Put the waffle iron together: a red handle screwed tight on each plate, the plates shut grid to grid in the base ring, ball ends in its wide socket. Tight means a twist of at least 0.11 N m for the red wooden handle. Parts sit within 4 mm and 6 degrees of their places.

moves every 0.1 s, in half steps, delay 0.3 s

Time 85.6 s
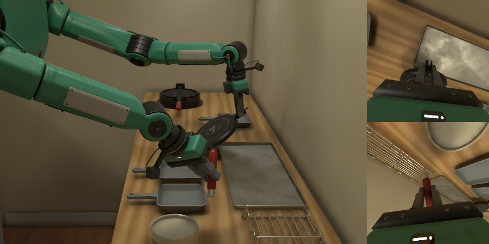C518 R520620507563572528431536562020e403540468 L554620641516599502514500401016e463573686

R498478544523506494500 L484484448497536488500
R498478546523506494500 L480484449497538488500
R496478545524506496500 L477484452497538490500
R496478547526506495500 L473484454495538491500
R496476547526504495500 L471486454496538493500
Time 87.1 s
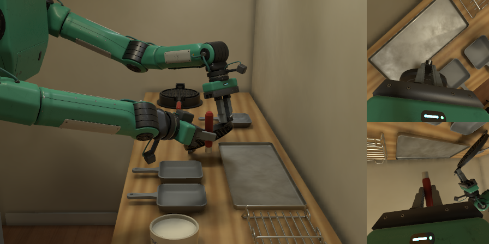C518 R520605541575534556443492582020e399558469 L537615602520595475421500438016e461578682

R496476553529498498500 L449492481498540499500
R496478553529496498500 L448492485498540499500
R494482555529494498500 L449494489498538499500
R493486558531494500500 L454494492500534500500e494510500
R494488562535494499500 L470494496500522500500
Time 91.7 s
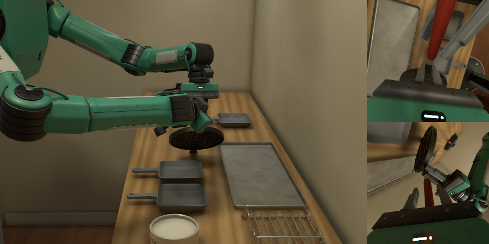C518 R517604581532535588435440547050e419571486 L516615592503595469400500493016e459581683

R495496495476478517500
R495496495476478517500
R495494497479482514500
R496496499485472492486
R496496501496452455500
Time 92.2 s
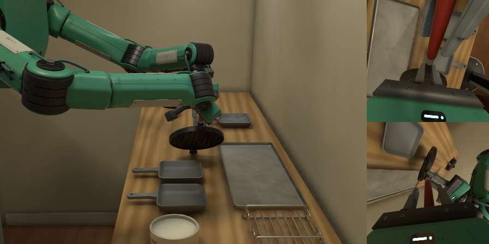C518 R517604580509555583435440547050e431559491 L516615592502595469400500493016e459581683

R497496503503434429500
R497498503507428417500
R497498503507428417500
R497498503506428415500
R497498503506428415500
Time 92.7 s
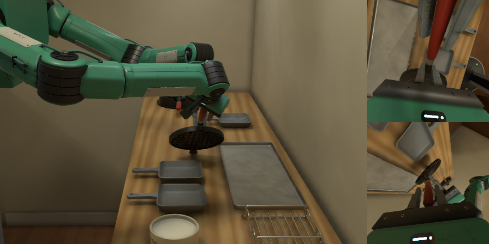C518 R516603579493566575410463524036e436557497 L516615592502595469400500493016e459581683

R497498503507428417500
R497498503507428417500
R497496503508428417500
R495498504508428417500
R497496503506428415500
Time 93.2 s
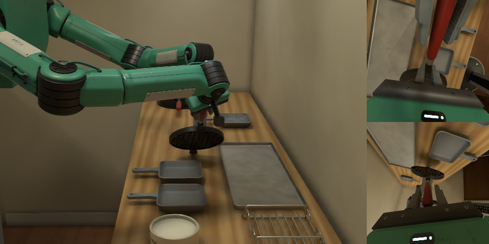C518 R516603579493566575414534462036e435563498 L516615592502595469400500493016e459581683

R496498501507428417500
R496498501507428417500
R496498501506428415500
R496496501506428415500
R499498502507426417500
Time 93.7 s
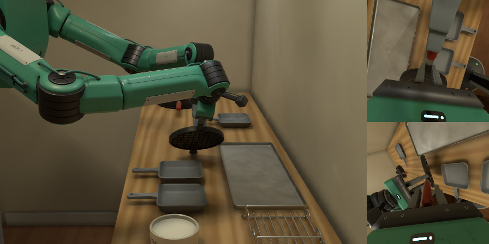C518 R516603579493566575496575434036e434568499 L516615592502595469400500493016e459581683

R499498502507428417500
R497498503508426417500
R496498501507426417500
R499498502507428417500
R499498502507428417500
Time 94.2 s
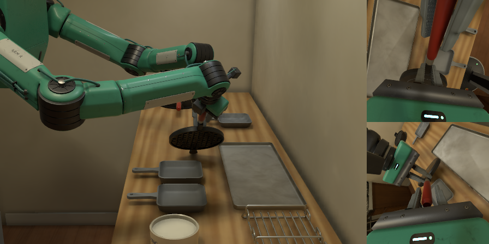C518 R516603579493566575582546466036e434572501 L516615592502595469400500493016e459581683

R499496502508426415500
R499496504508426415500
R497498505507428417500
R497498503507428417500
R497496503505442434500
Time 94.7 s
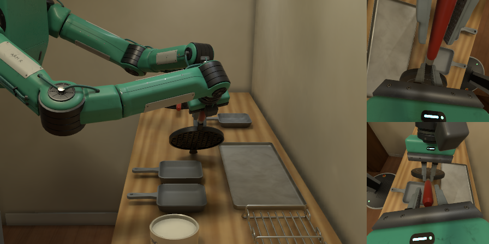C518 R516603579493566575592475530036e433575503 L516615592502595469400500493016e459581683

R499496502503470466500
hold
R496498501
hold
R496498501500500500464
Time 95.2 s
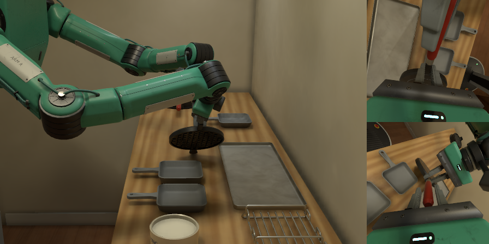C518 R517603579493566575537432563036e433578504 L516615592502595469400500493016e459581683

hold
hold
hold
R496498501496516518500
R496498501495544549500
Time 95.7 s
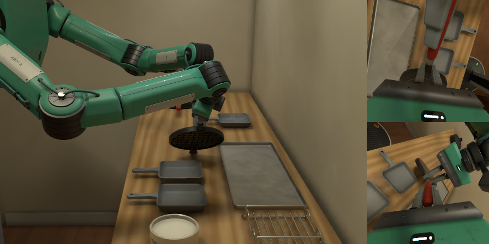C518 R516603579493565575537432563020e433578504 L516615592502595469400500493016e459581683

R496498501493564572500
R496498501491570579500
R496498501491570581500
R494498502491572581500
R494498502491572581500
